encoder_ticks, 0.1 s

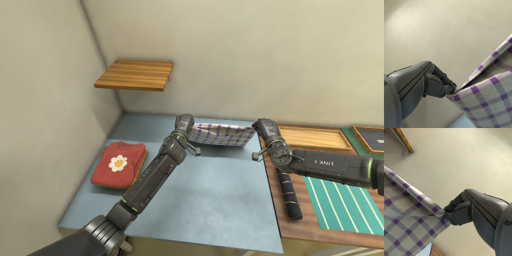R joints 76 47 -116 91 -44 -48 136, 650 -205 204, 73 15 -67, 66 13 74, 0, tips 11 39 103, 19 42 105, 3 41 107, -10 38 102, -24 40 92. L joints 21 8 -30 88 -36 -28 52, 650 58 204, 73 -11 -67, -66 10 -74, 0, tips 11 -38 103, 18 -34 102, 5 -45 107, -8 -36 47, -18 -35 42. Torso joints 835. Base. Camera 135 6 706, 69 6 -72, 9 -100 0
2913,2582,723,3085,1550,1506,3594,0,11,39,103,19,42,105,3,41,107,-10,38,102,-24,40,92,2281,2140,1705,3054,1642,1733,2635,0,11,-38,103,18,-34,102,5,-45,107,-8,-36,47,-18,-35,42,835,0,0,2048

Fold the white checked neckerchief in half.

2881,2608,702,3144,1533,1455,3579,0,19,73,78,15,16,90,5,26,97,-10,38,102,-23,41,92,2197,2143,1711,3111,1602,1733,2642,0,18,-72,79,12,-21,94,2,-21,91,-8,-35,47,-18,-34,43,835,0,0,2048
